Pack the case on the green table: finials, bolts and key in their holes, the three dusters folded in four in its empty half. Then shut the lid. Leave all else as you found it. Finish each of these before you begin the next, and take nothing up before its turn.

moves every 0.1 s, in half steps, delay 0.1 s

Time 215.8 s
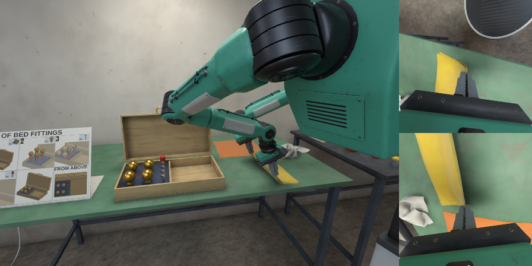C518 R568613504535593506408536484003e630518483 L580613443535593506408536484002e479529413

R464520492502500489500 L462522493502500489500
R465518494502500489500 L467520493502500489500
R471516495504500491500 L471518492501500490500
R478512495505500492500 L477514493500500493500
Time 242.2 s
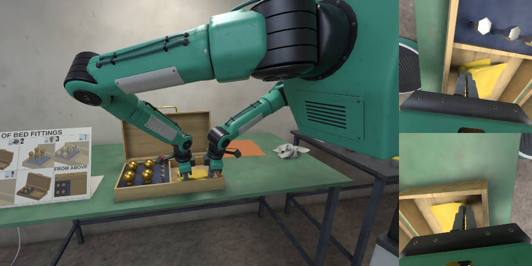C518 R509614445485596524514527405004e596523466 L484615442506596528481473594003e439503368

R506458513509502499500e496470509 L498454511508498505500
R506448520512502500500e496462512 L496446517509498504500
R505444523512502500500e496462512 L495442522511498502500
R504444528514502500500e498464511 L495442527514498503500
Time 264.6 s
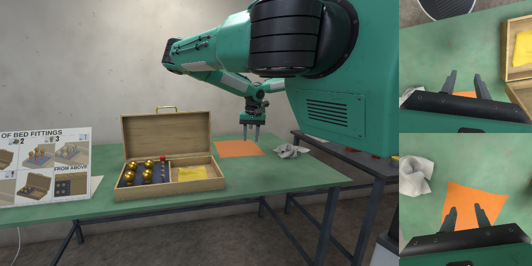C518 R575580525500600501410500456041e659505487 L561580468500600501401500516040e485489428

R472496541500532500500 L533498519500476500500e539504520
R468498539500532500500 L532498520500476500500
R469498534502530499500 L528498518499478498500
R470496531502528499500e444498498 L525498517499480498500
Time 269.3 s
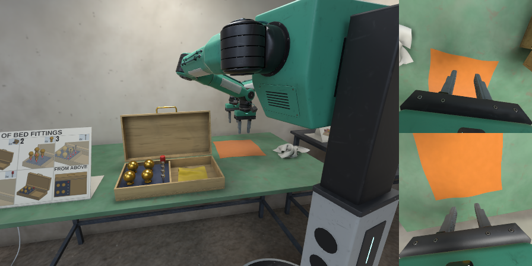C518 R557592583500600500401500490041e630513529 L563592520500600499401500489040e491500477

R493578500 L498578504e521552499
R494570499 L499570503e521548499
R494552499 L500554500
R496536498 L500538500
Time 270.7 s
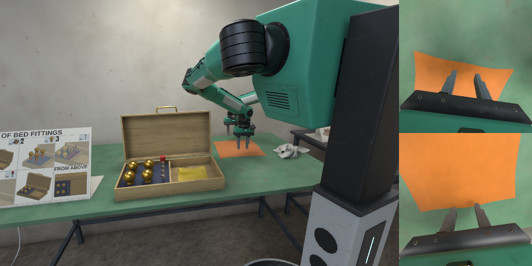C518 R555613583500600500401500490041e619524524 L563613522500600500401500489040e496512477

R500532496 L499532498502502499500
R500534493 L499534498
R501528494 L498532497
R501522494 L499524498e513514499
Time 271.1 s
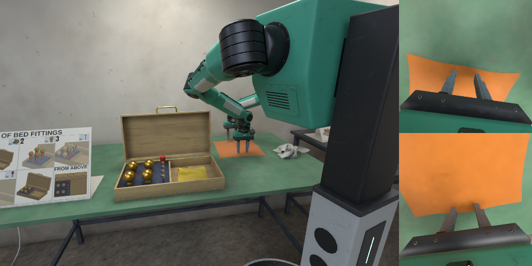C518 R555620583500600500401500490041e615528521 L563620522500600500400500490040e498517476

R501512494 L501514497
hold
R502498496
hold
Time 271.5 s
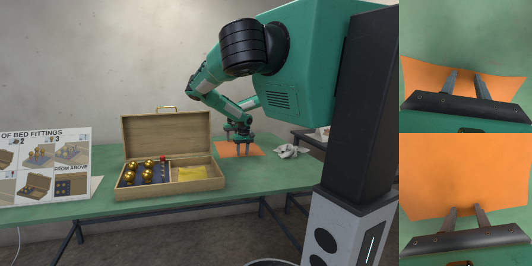C518 R555623583500600500401500490041e613529520 L563623522500600500400500490040e499518476

hold
R502500496 L499502498
R502502496
L498502497
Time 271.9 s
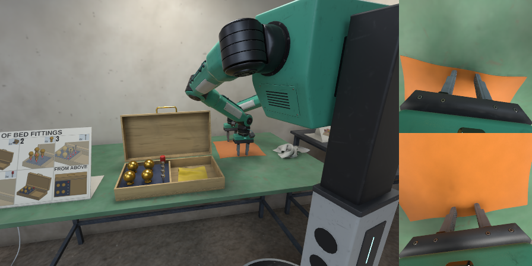C518 R555623583500600500401500490041e612529519 L563623522500600500400500490040e499518476

hold
hold
R502502496500500500490 L499502498498500501490
R502502496500500500490 L499502498498500501490
R502502496501500497490 L499502498500500500490
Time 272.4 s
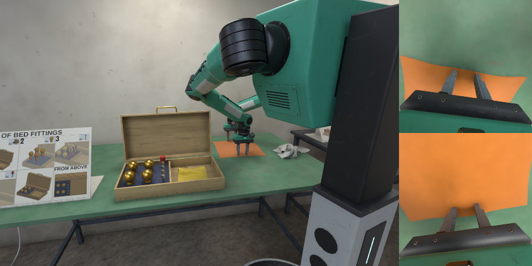C518 R555623583499600500401499490041e612529519 L563623522500600500400500490030e499518476

L498502497500500500490
L498502497501500502490
R504502495500500500490 L498502497501500502490
R504502495500500500490 L501502497500500500490
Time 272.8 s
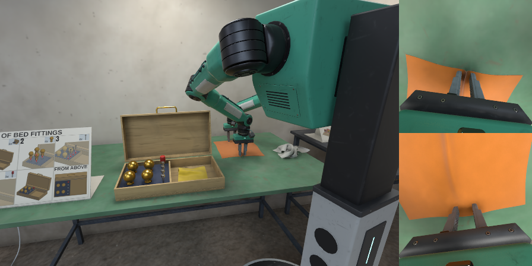C518 R554623583500600500401500489022e611529519 L563623522500600500400500490011e499518476

R504502495500502500490 L499502498500500500495
R504502495501502497490
R506502494501500497494
R504502495499500498494
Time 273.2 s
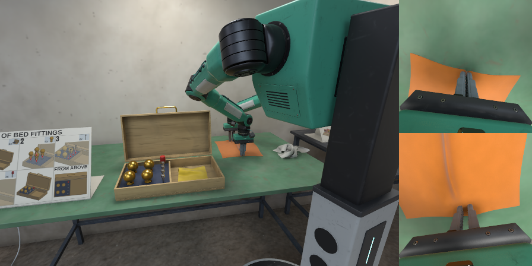C518 R554623583500600500401500490002e611529519 L563623522500600500400500490003e499518476

R505502497500500500500
hold
hold
hold
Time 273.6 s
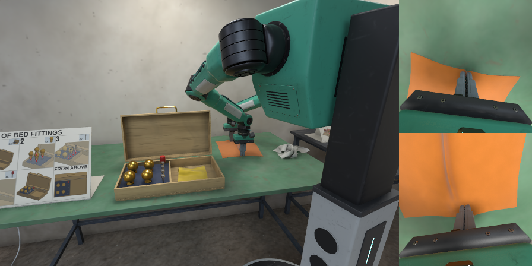C518 R554623583499600500401499490001e612529519 L563623522500600500400500490003e499518476

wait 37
R506496494
R507492496
R507484496
R504476495
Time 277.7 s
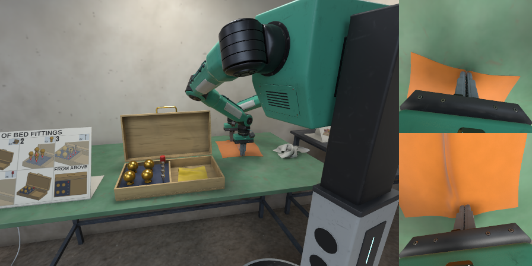C518 R555622583500600500401500490001e614528520 L563623522500600500400500490003e499518476

R504476495
R504482495
hold
hold
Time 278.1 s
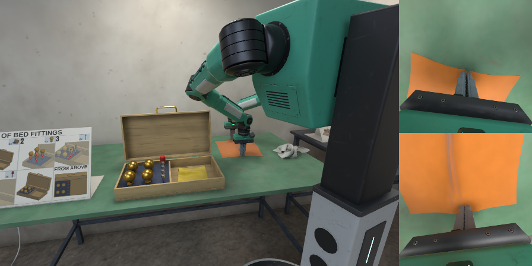C518 R556618583500600500401500490001e618527522 L563623522500600500400500490003e499518476

R501498497
hold
R501496497500500500540
R504496495
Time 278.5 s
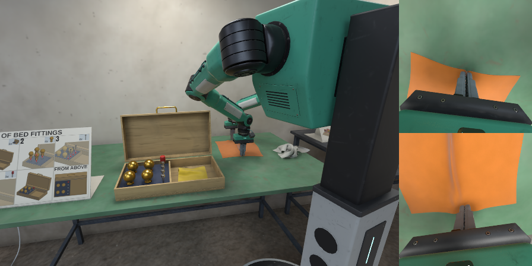C518 R556619583500600500401500490002e618527522 L563623522500600500400500490003e499518476

R507496496e497494502
R511496495
R512494497
R512494497
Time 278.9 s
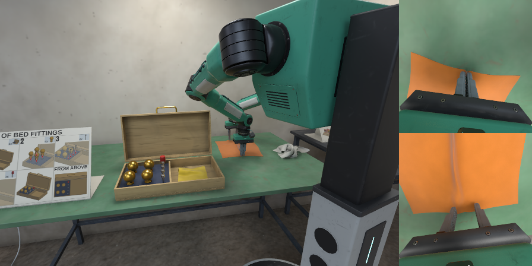C518 R557618583500600500401500490041e621525524 L563623522500600500400500490003e499518476

R510496496
hold
hold
hold
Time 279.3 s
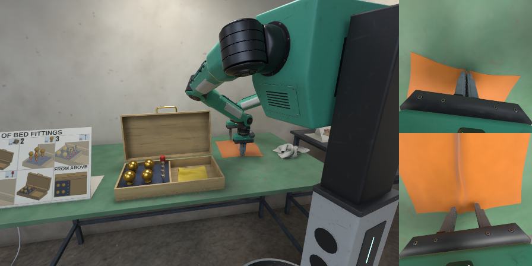C518 R559618583500600500401500490041e622525524 L563623522500600500400500490003e499518476

R501500497
R501504497
R500508496
R500512496
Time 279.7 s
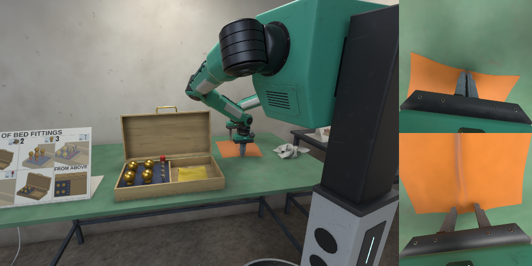C518 R559619583500600500401500490041e622526524 L563623522500600500400500490003e499518476

R501514494499500503500
R501514494
R504512495
R500508496
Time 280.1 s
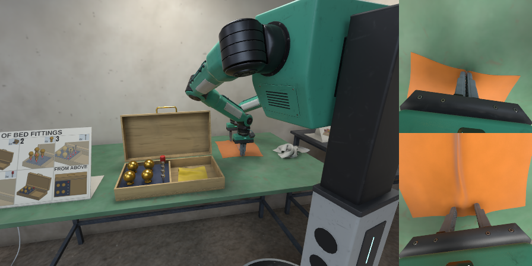C518 R559623582498600499401498490041e621528522 L563623522500600500400500490003e499518476

R501502497
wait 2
R501502497500500500490
R501502497500500500490
R501502497502500499490
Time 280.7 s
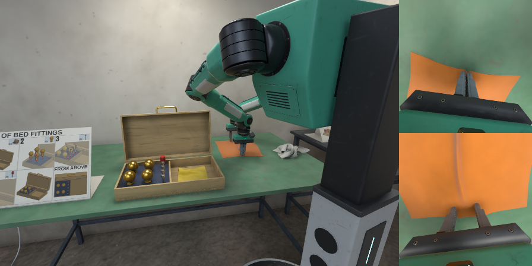C518 R559623582498600500401498490032e620528522 L563623522500600500400500490003e499518476

R502502496502500499490
R502502496500500500490
R502502496500500500490
R500502496500500500490
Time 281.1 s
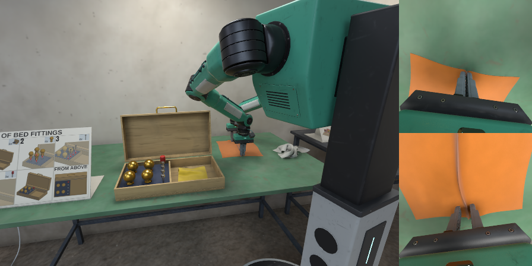C518 R559623582499600500401499490017e621528522 L563623522500600500400500490003e499518476

R500502496500500500491
R501502497499500498494
hold
R502500496
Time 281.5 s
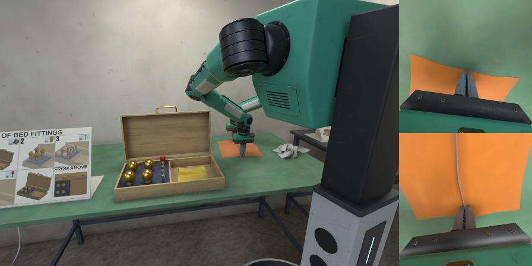C518 R559623582499600500401499490003e619528522 L563623522500600500400500490003e499518476

hold
hold
hold
hold
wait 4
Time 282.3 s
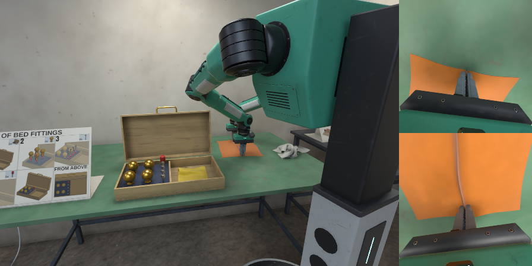C518 R559623582499600500401499490003e620528522 L563623522500600500400500490003e499518476

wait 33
R502492496 L500494496
R502482496 L501484497
R501468497 L501470497
R500458496 L501458497
R497450495 L501450497
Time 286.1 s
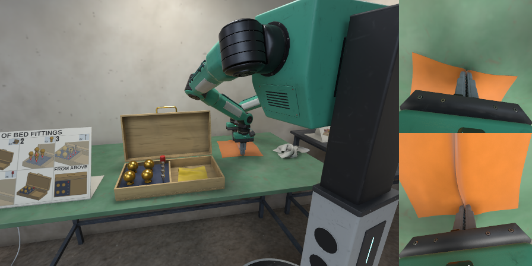C518 R559619582499600500401499490003e624525524 L563619522500600500400500490003e497515476

R498446497 L501446497
R498444497e511470514 L502446496e492466505
R498444497 L503446498500498500500e495464508
R496442498 L504444500
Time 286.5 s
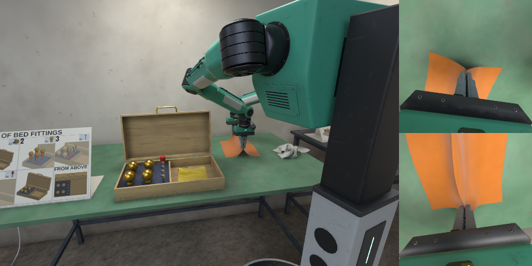C518 R559608582499600500401499490003e629519528 L563609522500600501401500490003e495507477

R495444496500498500500 L506446498499498498500
R494446494500496500500 L508446497499496498500
R492444495500496500500 L508446497
R492444495500496500500 L511444498500496500500
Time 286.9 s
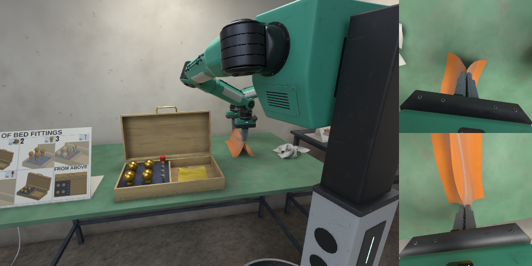C518 R557597582499600500401499488003e632514530 L565598522500600500401500488003e493501478

R492446495500496500500 L511446498500494500500e503470505
R492450495500496500500 L511452498e506472506
R492456495499496498500 L510456496500496500500
R493466497499496498500 L507466496
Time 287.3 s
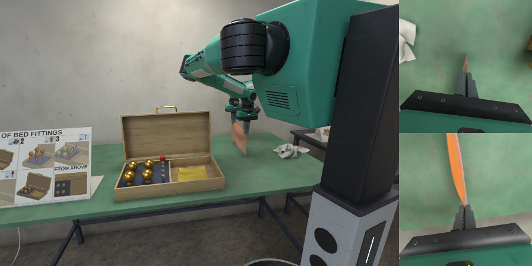C518 R556587582499600500401499485003e633509531 L567587522500600500401500485003e493495479

R495474496 L503474498500498500500
R498486497 L502486499500498500500
L501494497
hold
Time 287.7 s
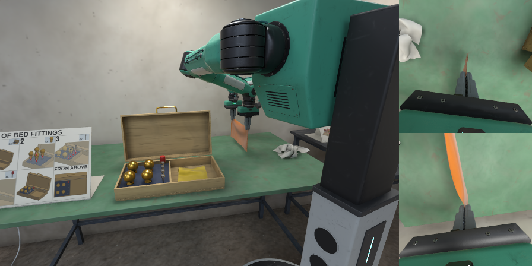C518 R556583582500600499401500483003e633507531 L568583522500600500401500483003e493493479

hold
hold
B497501500
B488503500
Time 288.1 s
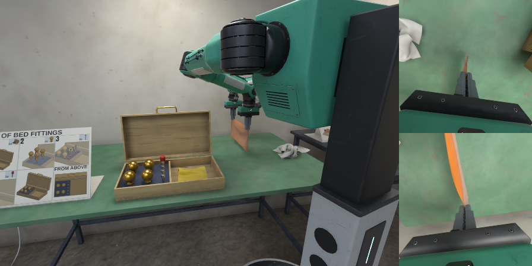C518 R556583582500600499401500483003e633507531 L568583522500600500401500483003e493493478

B474507500
R501490490503498501500 B460510499
B449513499
B442515499
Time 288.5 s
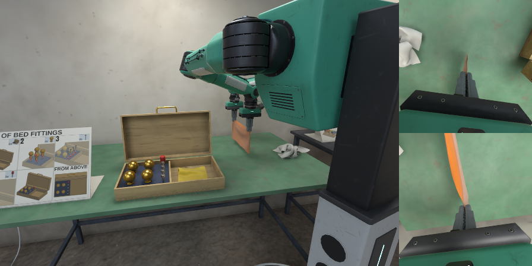C518 R558583570500600500401500483003e636507516 L570583510500600500401500483003e495493463

B441515500
B444514500
B453512500
B464510499
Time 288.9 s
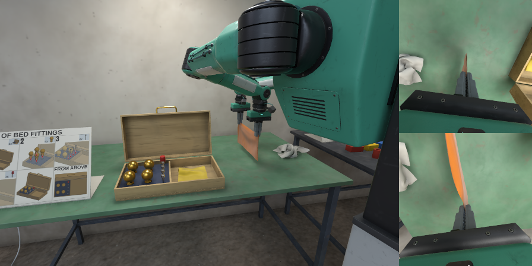C518 R562582545500600500401500483003e639507492 L574583485500600500401500483003e499494440

B478506499
hold
hold
hold
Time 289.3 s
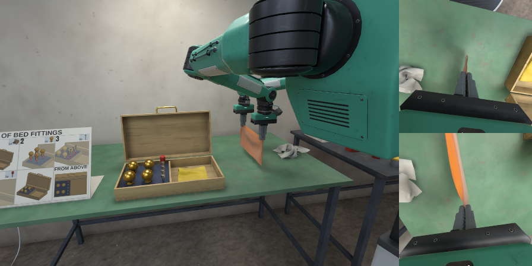C518 R563582537500600500401500483003e639507486 L575583477500600500401500483003e500494434

hold
hold
hold
hold
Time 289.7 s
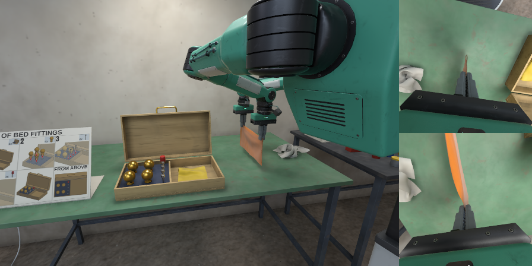C518 R563582537500600500401500483003e640507487 L575583478500600500401500483003e500493435

hold
hold
hold
hold
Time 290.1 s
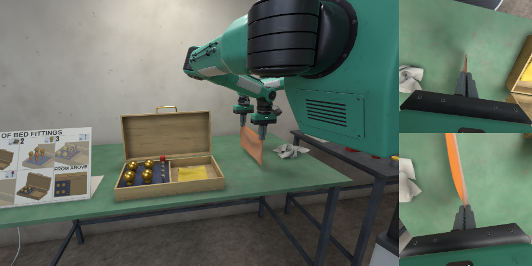C518 R563583537500600500401500483003e640507486 L575583478500600500401500483003e500494435

hold
hold
hold
hold
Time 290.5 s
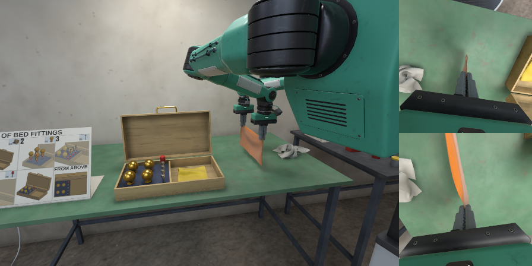C518 R563582537500600500401500483003e640507486 L575583478500600500401500483003e500494435

hold
hold
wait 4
R509498492 L509498492
R521500484 L519500485
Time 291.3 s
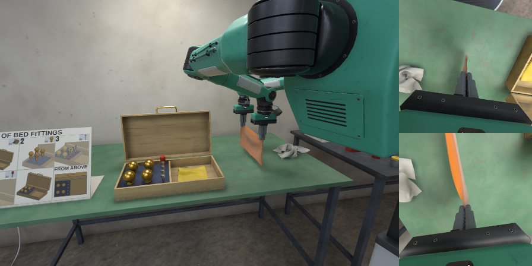C518 R563582537500600500401500483003e641507487 L575583478500600500401500483003e501494435

R534502479 L534502479
R542502473 L543504475
R552504470 L552504470
R557506466 L555504468
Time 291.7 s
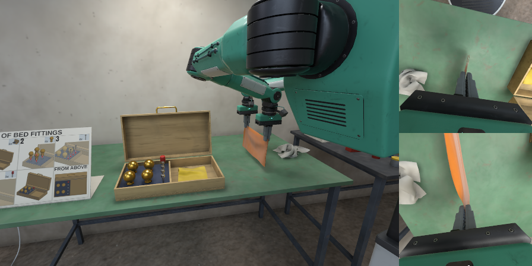C518 R570583533500600500401500483003e652508487 L583584474500600500401500483003e506495436

R559506465 L559504465e545506512
R556506465 L559504465
R556504465e557496493 L557504466
R557504466e554494492 L556506465
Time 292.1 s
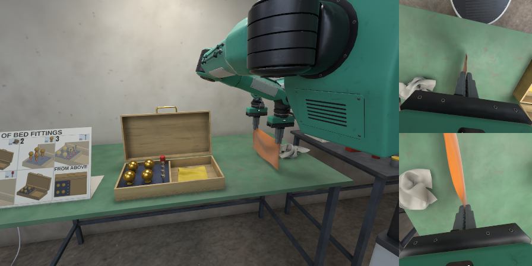C518 R583585527500600500401500483003e666507485 L595585467500600500401500483003e515496438

R552504470 L551504468
R546504471 L546504471
R534502476 L536502478
R526502481 L527502483
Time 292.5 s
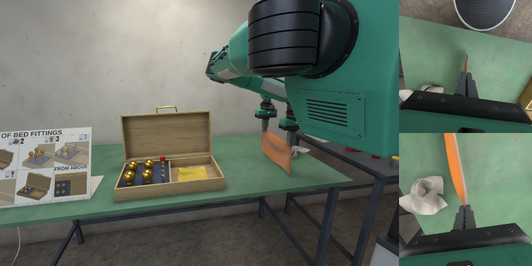C518 R593586521500600501401500483003e677507483 L605586461500600500401500483003e522498439

L512500490
R504498495
hold
hold
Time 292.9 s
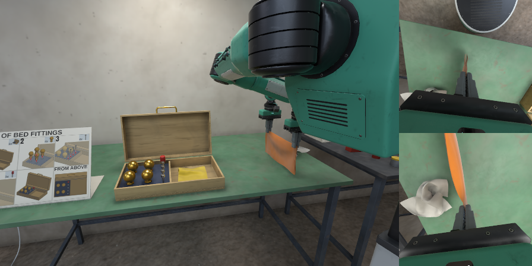C518 R596586520500600500401500483003e679507482 L608587460500600500401500483003e524498439

L501498497
hold
hold
hold
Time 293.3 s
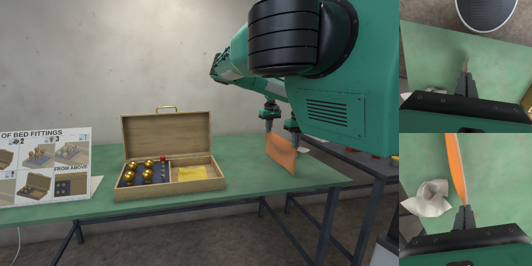C518 R596586520500600500401500483003e679507482 L608587460500600500401500483003e524498439

hold
hold
R498504497501500497500 L496504498501498497500
R495512496500500496500 L495512496500498496500
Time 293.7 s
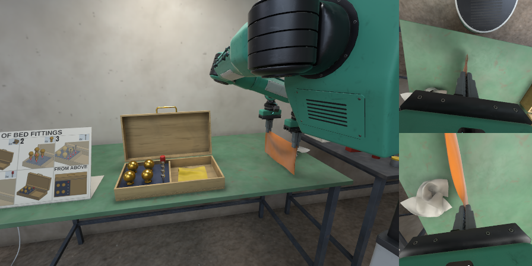C518 R596586520500600500401500483003e678507482 L608587460500600500401500483003e523499439

R490522495500500493500 L490522495501500494500
R485526495502500492500 L485528495502500492500
R481530496504500491500 L481532496502500489500
R477530493502500489500 L477532493502500489500e466522491
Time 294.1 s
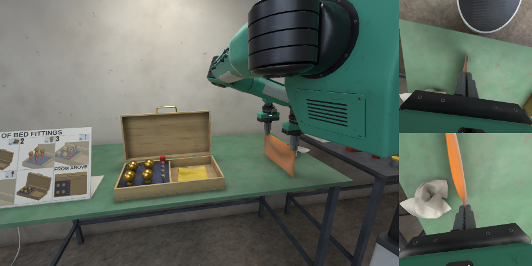C518 R594592519505600501402505483003e673510483 L606592459505600500402505483003e518503438

R474530493502498489500 L472530494502500489500e463518490
R471528492502500489500 L471528492502500489500
R471528492502500489500 L470528493502500489500
R469526491504500488500 L470526493502500489500
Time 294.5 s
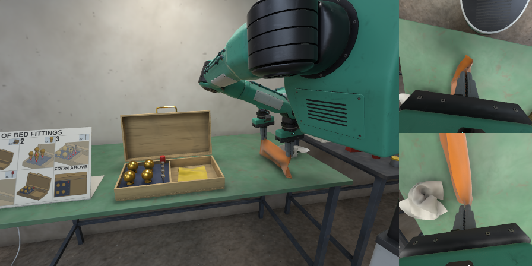C518 R588598518513599502402513483003e663513485 L601599459513599502402513483003e510507436

R469524491504500488500 L469526491501500487500
R467522493502500489500e437510502 L467526493501500487500
R468522494502500489500 L467524493502500489500
R468522494502500489500 L466524491502500489500
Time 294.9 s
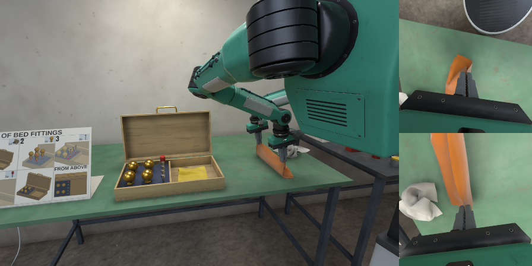C518 R582604517521598504404521483003e651515485 L594604458521598503404522483003e501511432

R469522491502500489500 L466524491502500489500
R467522493502500489500 L464524492502500489500e457516477
R466522491502500489500 L467522493502500489500e460512478
R466520491502500489500 L465522494502500489500
